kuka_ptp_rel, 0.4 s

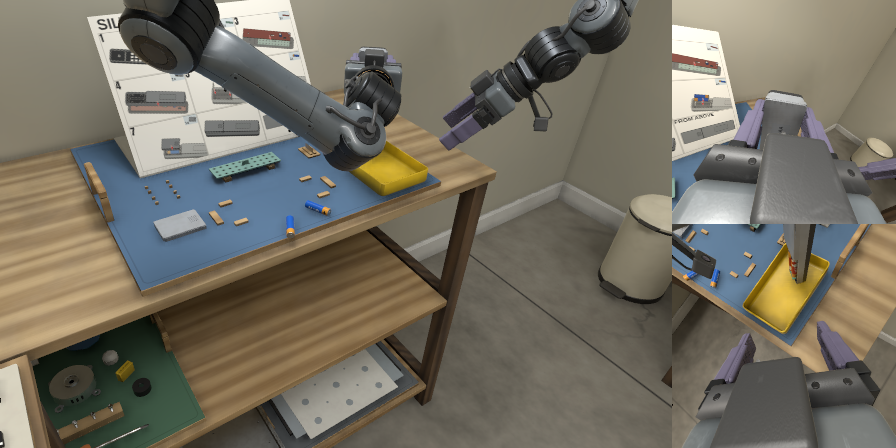R joints 15 86 -109 121 33 -3 36, 164 -311 127, 49 45 -74, 67 -74 -1, 90. L joints 36 -9 -133 75 83 -36 34, 308 -225 222, 79 -61 -5, -61 -79 0, 53. Torso joints 728. Base. Camera -412 356 530, 65 -47 -60, -56 -83 4

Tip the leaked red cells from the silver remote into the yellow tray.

R: PTP_REL {A1 -0.01, A2 -0.07, A3 0.00, A4 -0.11, A5 0.02, A6 0.02, A7 0.03}
L: PTP_REL {A1 -6.24, A2 1.76, A3 4.48, A4 -2.90, A5 0.22, A6 9.91, A7 -2.31}
L: GRIP(43.3)
